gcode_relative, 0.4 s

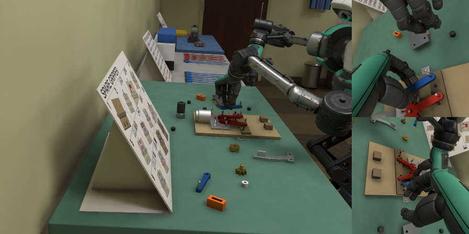R 451 -50 131, 0 -1 -100, 49 87 -1, 22, tips 15 29 124, 24 65 125, 6 65 125, -10 41 66, -22 39 60. L 538 31 60, -2 1 -100, -31 95 1, 9, tips 14 -32 124, 24 -57 125, 7 -57 125, -10 -42 56, -22 -42 51. Base. Camera 747 1239 446, -1 -94 -35, -100 -1 5

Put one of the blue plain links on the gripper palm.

T1 G91 G1 X0.0 Y0.0 Z0.0 A0.0 B0.0 C0.0 S21.8
T2 G91 G1 X-0.9 Y-1.3 Z-3.6 A0.3 B0.1 C0.7 S0.0
